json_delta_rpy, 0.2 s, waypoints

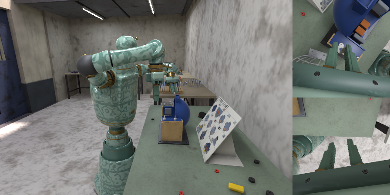R 456 -360 1130, 0 0 -100, 50 -87 0, 27. L 419 215 1031, 29 -34 -89, -77 -63 -1, 16. Base. Camera 689 -1061 1327, -36 90 -26, 93 37 -2

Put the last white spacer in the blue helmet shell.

{"right": {"position": {"x": -0.1, "y": 0.1, "z": 0.3}}, "left": {"position": {"x": -38.5, "y": -17.7, "z": -13.3}, "rotation": {"roll": -0.2, "pitch": 0.5, "yaw": -10.0}, "grip": 0.00}, "base": {"forward": 0.0, "left": -0.1, "turn_left": 0.0}}
